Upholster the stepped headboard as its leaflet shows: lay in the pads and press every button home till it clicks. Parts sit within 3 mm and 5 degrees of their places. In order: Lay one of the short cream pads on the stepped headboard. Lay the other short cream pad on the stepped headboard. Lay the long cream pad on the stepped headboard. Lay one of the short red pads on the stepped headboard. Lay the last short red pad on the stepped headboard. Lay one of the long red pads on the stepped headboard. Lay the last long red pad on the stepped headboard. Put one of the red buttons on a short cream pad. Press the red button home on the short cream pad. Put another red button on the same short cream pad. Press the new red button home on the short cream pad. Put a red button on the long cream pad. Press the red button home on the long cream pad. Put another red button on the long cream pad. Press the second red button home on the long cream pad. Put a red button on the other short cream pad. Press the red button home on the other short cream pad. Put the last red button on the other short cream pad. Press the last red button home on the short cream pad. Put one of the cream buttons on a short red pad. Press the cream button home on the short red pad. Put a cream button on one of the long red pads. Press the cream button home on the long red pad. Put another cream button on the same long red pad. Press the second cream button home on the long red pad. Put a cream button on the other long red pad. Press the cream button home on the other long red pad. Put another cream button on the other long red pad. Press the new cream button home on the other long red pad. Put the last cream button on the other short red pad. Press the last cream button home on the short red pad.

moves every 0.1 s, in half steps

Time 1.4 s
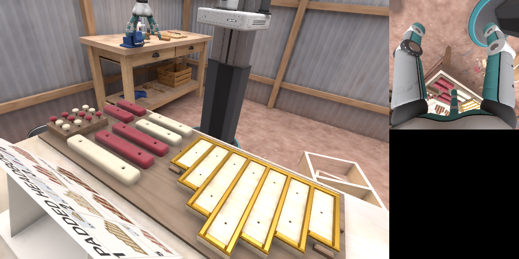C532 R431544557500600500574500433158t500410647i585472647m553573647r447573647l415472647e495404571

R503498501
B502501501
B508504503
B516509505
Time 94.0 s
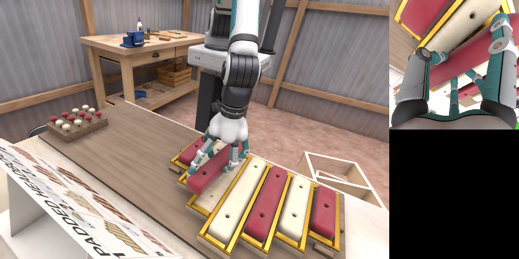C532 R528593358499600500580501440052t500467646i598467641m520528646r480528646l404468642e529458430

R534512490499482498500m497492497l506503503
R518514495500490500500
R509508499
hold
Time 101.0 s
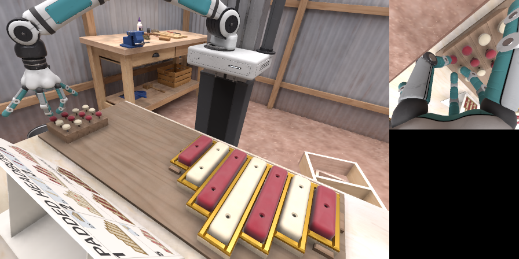C532 R379592408500600500584500446029t500477647i613464629m513518647r487518647l387463629e459488455

R495502503500500500500
hold
hold
R499500503
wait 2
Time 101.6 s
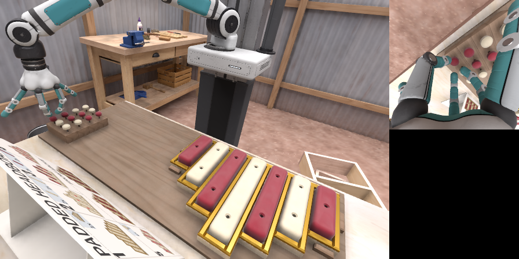C532 R378592408500600500584500446029t500477647i613464629m513518647r487518647l387463629e458489455

hold
hold
R502514499
R502530496
R501532497
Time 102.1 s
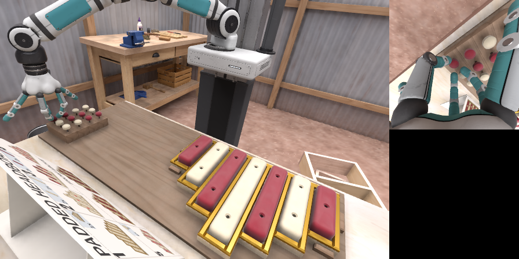C532 R379596408500600500584500446029t500477647i613464629m513518647r487518647l387463629e458491455

R500524500
R499516503
R499510503
R499504503
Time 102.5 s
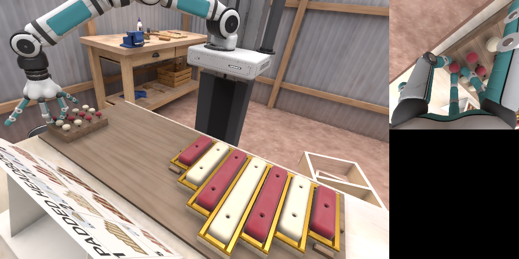C532 R378600408500600500584500446029t500477647i613464629m513518647r487518647l387463629e457493454

hold
hold
Rt500502500m499498500r501498500
Rt500505500m497496500r503496500
Rt500503499i499500501m498497499r502497499l501500501
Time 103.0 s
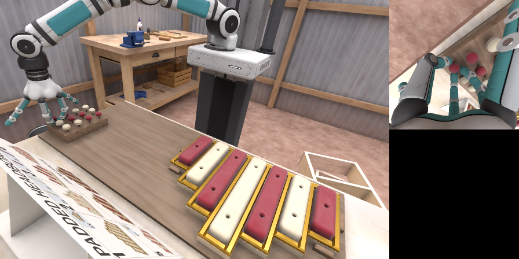C532 R378600408500600500584500446023t500480647i613464629m512516647r488516647l387463629e457493454

Rt500501500i500499500m499499500r501499500l500501500
Rt500501499m499499499r501499499
Rt500505498i498501502m497496498r502497498l501500501
Rt500509496i496502504m495493496r504494497l503500502
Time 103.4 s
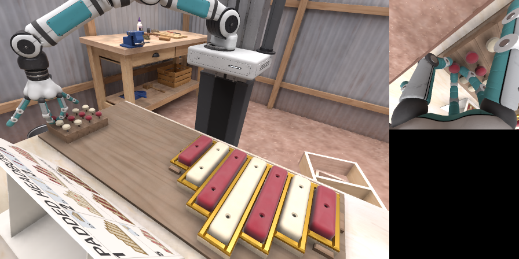C532 R378600408500600500584500446022t500481646i612463629m511515647r489515646l390465632e457493454

Rt500510495i494502505m495492495r505493496l505501504
Rt500509496i494502505l506502505
R499496503i494502505m495493496l506502505
R499478503i494502505l506502505
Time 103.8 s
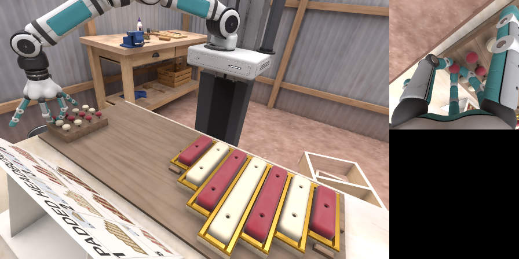C532 R378600408500600500584500446019t500482646i605466636m510515646r490514646l396466637e457493454

R501456502i494502505l506502504
R504438500
R514432496
R546444483l504501502
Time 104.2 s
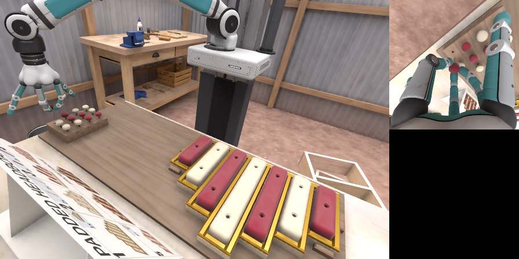C532 R380588407500600500584500446019t500482646i600468640m510515646r490514646l402468640e460485455

R578462467l505502503
R595480459
R599492458l504502502
R599498458
